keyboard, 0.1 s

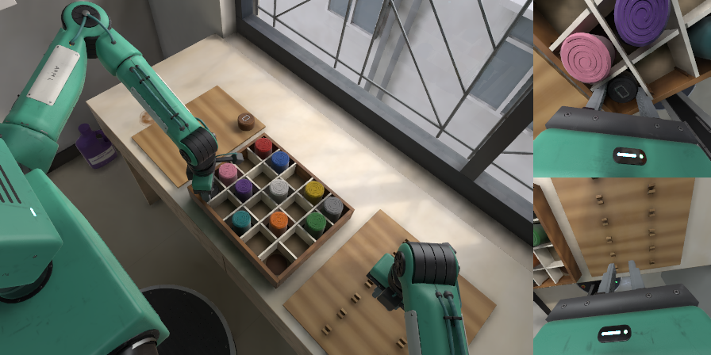R 258 746 180, 0 100 0, 69 0 -72, 25. L -146 893 516, 0 100 0, -4 0 -100, 54. Base. Camera 935, 2 85 53, 100 -2 0

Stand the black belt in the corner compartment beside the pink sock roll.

L> z15
